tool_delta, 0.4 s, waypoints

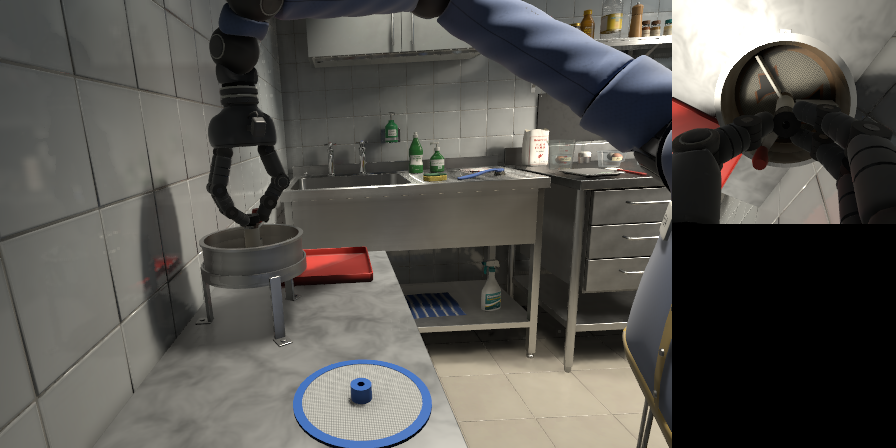R -154 128 693, 0 100 0, -89 0 -46, 16, tips 0 -21 176, 15 18 177, -15 18 177. Camera 1147, -1 22 98, 100 5 0

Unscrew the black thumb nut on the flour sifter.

R499501498501500407485t500518492i500486495m500486495
